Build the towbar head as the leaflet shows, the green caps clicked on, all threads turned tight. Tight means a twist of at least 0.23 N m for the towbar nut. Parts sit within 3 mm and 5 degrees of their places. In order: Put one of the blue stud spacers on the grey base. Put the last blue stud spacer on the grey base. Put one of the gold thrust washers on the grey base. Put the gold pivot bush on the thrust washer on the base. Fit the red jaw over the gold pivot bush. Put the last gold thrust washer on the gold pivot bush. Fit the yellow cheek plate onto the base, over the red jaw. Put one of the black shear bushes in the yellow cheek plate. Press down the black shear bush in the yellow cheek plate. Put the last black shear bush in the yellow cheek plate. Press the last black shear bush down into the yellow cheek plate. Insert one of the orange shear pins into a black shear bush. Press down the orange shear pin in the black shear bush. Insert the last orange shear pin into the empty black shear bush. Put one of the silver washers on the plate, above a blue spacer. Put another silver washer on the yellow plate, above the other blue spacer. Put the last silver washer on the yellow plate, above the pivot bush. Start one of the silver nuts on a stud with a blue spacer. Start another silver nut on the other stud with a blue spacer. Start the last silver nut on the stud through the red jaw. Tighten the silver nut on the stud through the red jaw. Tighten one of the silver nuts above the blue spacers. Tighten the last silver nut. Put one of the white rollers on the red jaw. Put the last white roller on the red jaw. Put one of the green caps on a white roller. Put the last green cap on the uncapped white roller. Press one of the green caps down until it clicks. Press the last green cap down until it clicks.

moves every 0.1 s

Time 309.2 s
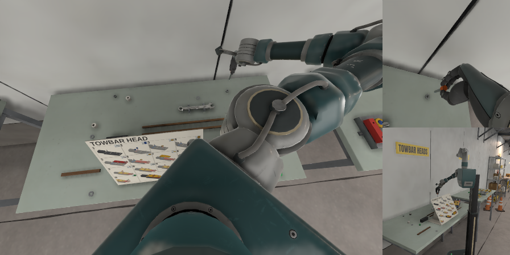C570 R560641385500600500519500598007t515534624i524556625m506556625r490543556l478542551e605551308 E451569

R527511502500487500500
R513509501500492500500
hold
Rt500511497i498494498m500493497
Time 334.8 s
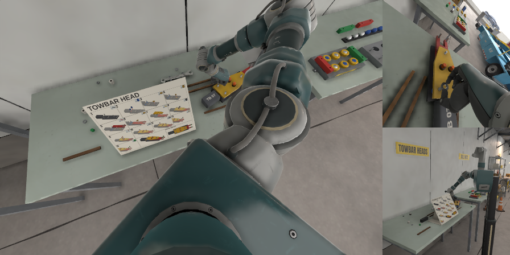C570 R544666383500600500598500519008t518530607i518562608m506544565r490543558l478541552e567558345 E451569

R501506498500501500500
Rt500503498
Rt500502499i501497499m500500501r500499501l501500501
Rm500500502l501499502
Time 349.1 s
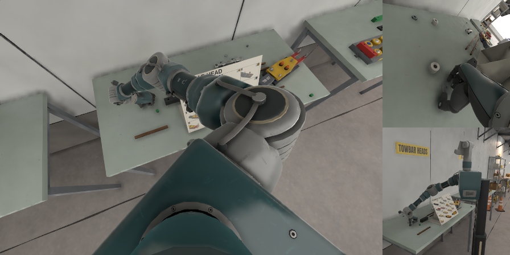C570 R439685361500600500581500558018t517523607i517570608m506543574r490540566l479539559e484588329 E451569

R501503498
hold
hold
Rt500505500i500495500
R500501498
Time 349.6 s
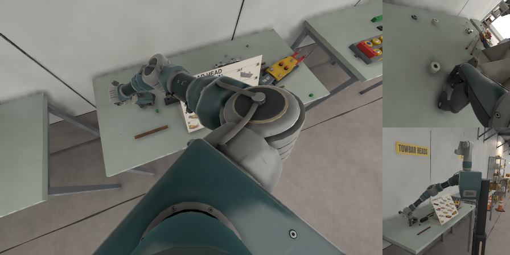C570 R439685362500600500581500559017t517524606i517569607m506543574r490540566l479539559e483589328 E451569

hold
Ri500496500
Ri501496500
Rt501502500i501496500
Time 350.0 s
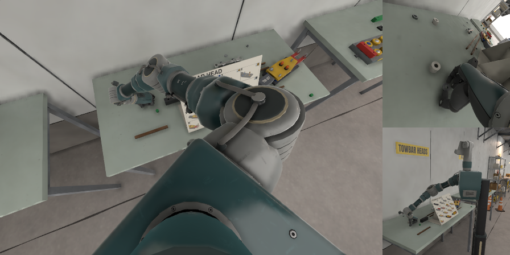C570 R438685362500600500581500559010t517528606i518564607m506543574r490540566l479539559e483589328 E451569

Rt500503500i500496501
Rt500501500i499499500
Rt500503499i500497499m500500498r500500497l500501498
Rm500500497l501500497
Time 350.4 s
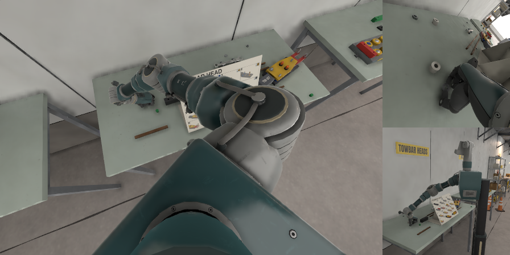C570 R438685362500600500581500559009t517529606i518563608m506543574r490540566l478539559e483589328 E451569

Rm500500497r500500497l501501497
Rm500500497r500500497l501501498
Rm500500497r500500497l500501498
hold
Rm500500497r500500497l500500498
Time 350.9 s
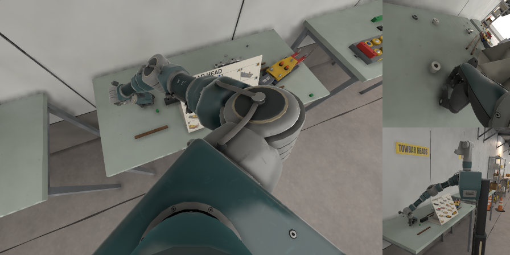C570 R438685362500600500581500559009t517529606i518563608m506543568r490540560l479540554e483589328 E451569

hold
Rm500500497r500501498l500501498
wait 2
R502498499m500501499r500501499
R502495499
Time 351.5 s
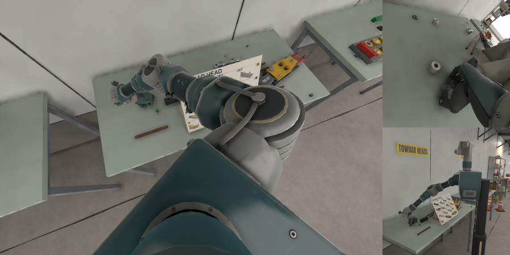C570 R439685361500600500581500559009t518530606i518563608m506544565r490541558l478541552e483589329 E451569

R501492499t500501499r499501499
R500489498t500502499i501496499m500500501r499501500
R501481498r500500501l500500501
R501472498500499500500m500500502
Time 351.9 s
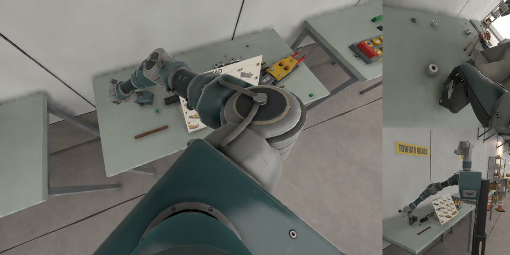C570 R439681361500600500581500559008t518530607i518563608m506544565r490542558l478541552e485585332 E451569

R501459499500498500500t499502499r500500501l501499501
R502449500500497500500
R504443500500496500500
R506442499500496500500i501496498
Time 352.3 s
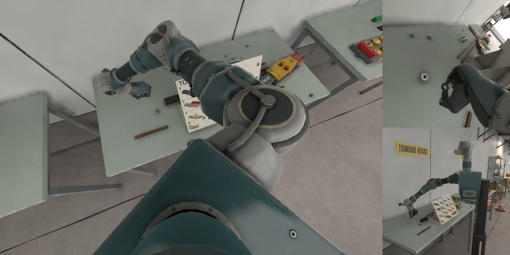C570 R440661361500600500578500562008t517530607i518562608m506544567r490542559l479540554e492572341 E451569

R508443499500496500500t500503498i500495497m500500499
R511444500499496499500t500504498i500494497r500501499l500501499
R516445501499497499500m500500498
R522447502500497500500
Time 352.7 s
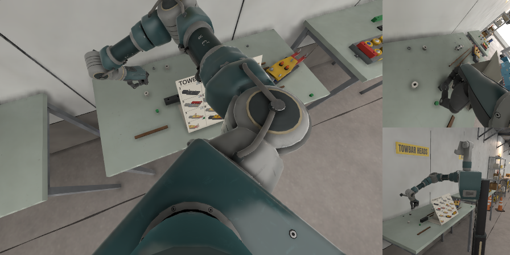C570 R445637362500600500575500566008t517530607i518562608m506544566r490542558l478541553e502557349 E451569

R530453503500496500500r500500499
R538459504500496499500
R545470505500496499500
R550480507500496500500
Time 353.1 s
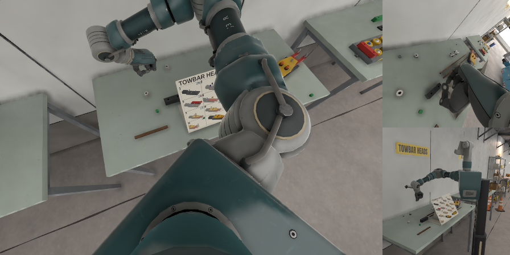C570 R460620364500600500571500571008t517530607i518562608m506544565r490542558l478541553e520547353 E451569

R553487512500497500500
R553489518500497499500
R550490523500496499500
R548490526500496500500
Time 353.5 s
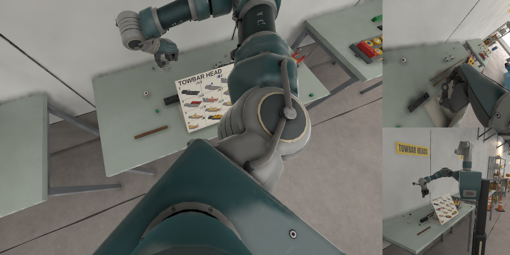C570 R481615372500600500567500575008t517530607i518562608m506544565r490542558l478541552e544545353 E451569

R546491529500497500500
R544490532500497499500
R542490535500496499500
R541490537500496500500
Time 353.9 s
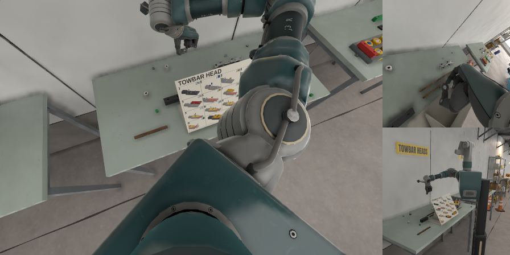C570 R500612386500600499563500578008t517530607i518562608m506544565r490542558l478541552e563547347 E451569

R540491537500496500500
R537491536501496500500
R531492531501497500500
R523494524501498500500
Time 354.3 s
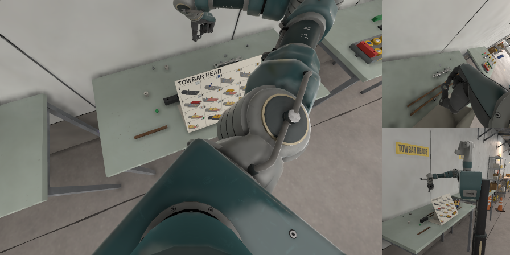C570 R515608402500600499558501581008t517530607i518562608m506544565r490542558l478541552e574549342 E451569

R512496513
hold
hold
hold
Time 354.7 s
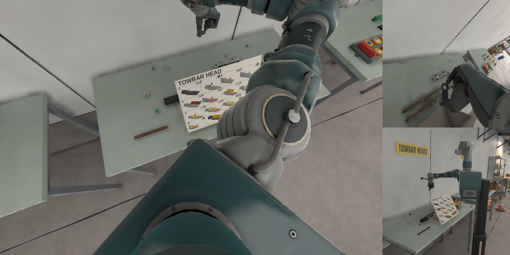C570 R518607405500600500558500582008t517530607i518562608m506544565r490542558l478541552e575549341 E451569

hold
hold
B500499500
B500496498
B500492495
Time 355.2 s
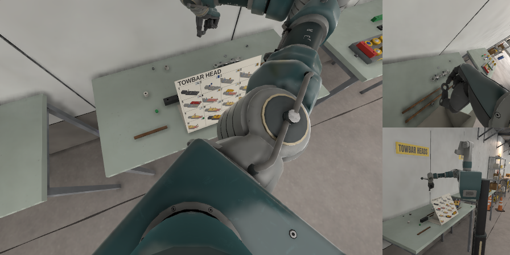C570 R519607406500600500558500582008t517530607i518562608m506544565r490542558l478541552e575549341 E451569

B501487492
B501483490
B501479488
B501476485
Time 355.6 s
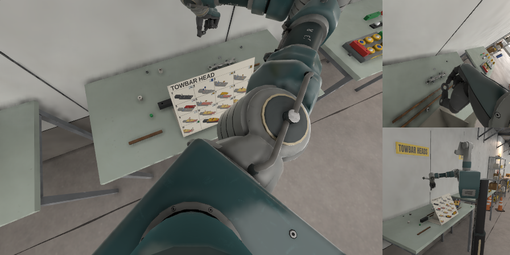C570 R519608406500600500558500582008t517530607i518562608m506544565r490542558l478541552e574550340 E451569

B502472483
B502469481
B502465480
B502463477
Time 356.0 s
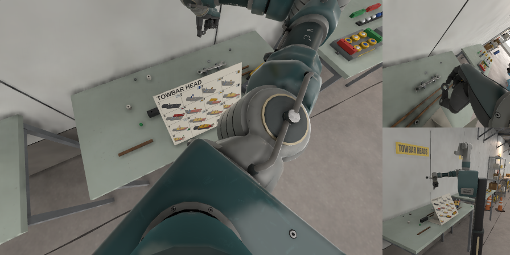C570 R519607406500600500558500582008t517530607i518562608m506544565r490542558l478541552e574550340 E451569

B502460476
B502458474
B502455474
B502454472
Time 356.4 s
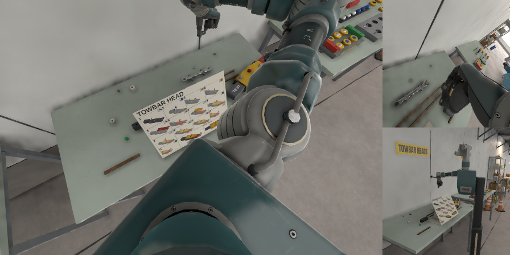C570 R519607405500600500558500582008t517530607i518562608m506544565r490542558l478541552e573550340 E451569

B502453471
B502452471
B502451471
B502451471
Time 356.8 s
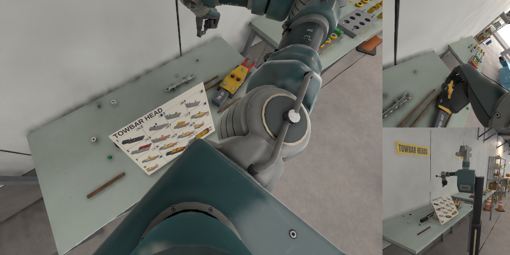C570 R519608405500600500558500582008t517530607i518562608m506544565r490542558l478541552e573549339 E451569

B502452470
B502452471
B502453471
B502454473
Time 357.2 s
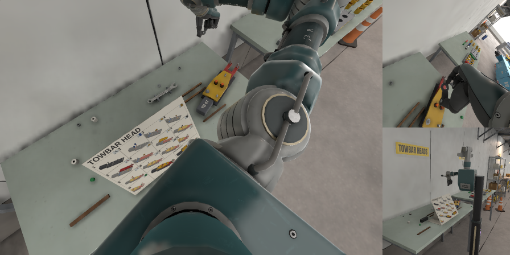C570 R518608405500600500558500582008t517530607i518562608m506544565r490542558l478541552e573549339 E451569

B502456473
B502458475
B502460476
B502463478
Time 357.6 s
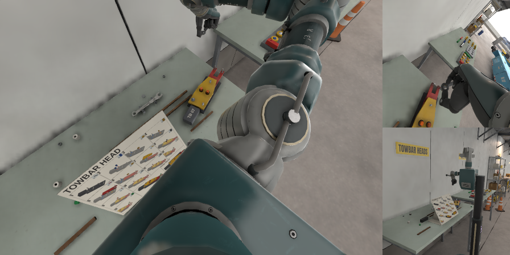C570 R518608405500600500558500582008t517530607i518562608m506544565r490542558l478541552e573549339 E451569

B502466479
B502469481
B502472483
B501476486
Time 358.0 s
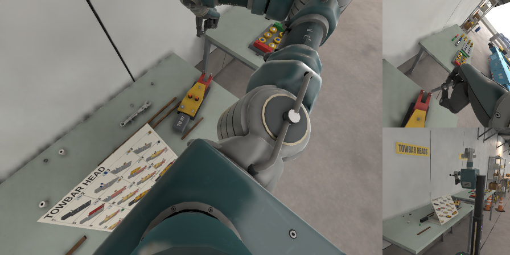C570 R518608405500600500558500582008t517530607i518562608m506544565r490542558l478541552e574549340 E451569

B501480488
B501484490
B501488492
B500492495
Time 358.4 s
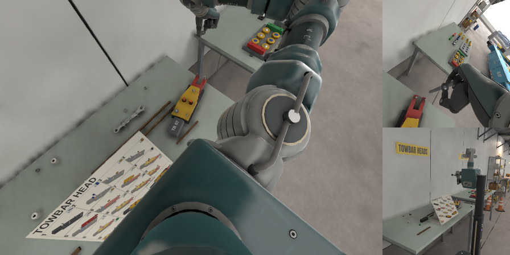C570 R518608405500600500558500582008t517530607i518562608m506544565r490542558l478541552e575549340 E451569

hold
hold
hold
R491508488
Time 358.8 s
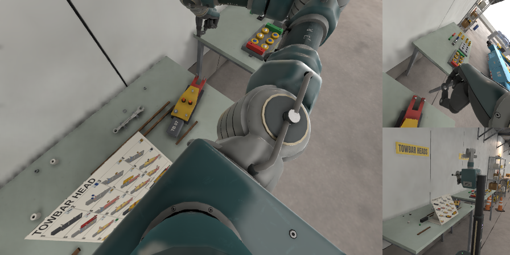C570 R518608405500600500558500582008t517530607i518562608m506544565r490542558l478541552e575549341 E451569

R482519478
R474526469
R471529465
R470531461
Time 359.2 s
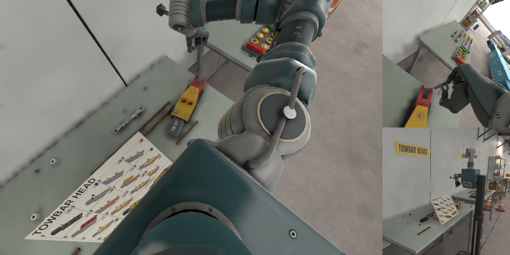C570 R507619392500600500558500582008t517530607i518562608m506544565r490542558l478541552e570550344 E451569

R473532460
R476532458
R479532457e476506510
R482532456e473505510
